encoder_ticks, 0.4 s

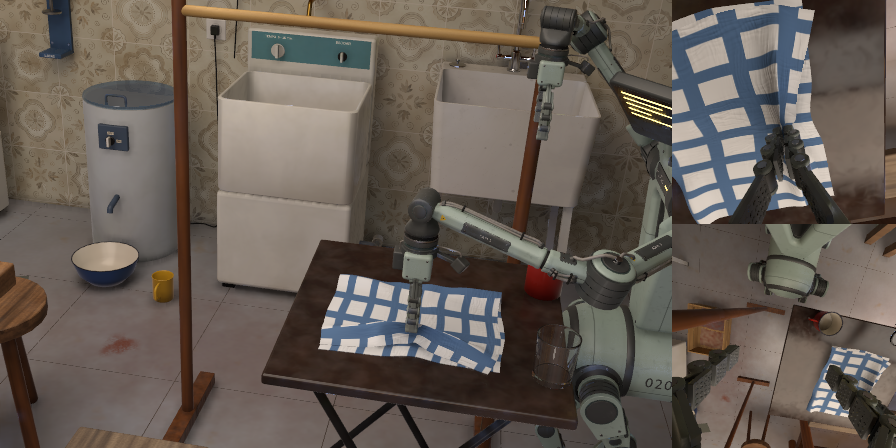R joints 138 16 -93 88 -44 102 -105, 407 20 1098, 0 0 -100, 0 100 0, 116. L joints 83 53 -66 66 78 -105 10, 627 447 825, 0 0 -100, 0 100 0, 2. Torso joints 248. Camera 584 1843 1664, 13 -90 -42, -98 -17 6
3619,2235,989,3044,1548,3205,852,116,2989,2657,1300,2800,2938,851,2163,2,248

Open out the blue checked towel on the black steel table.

3618,2235,989,3045,1548,3205,852,116,3071,2629,1283,2791,2959,787,2190,0,248
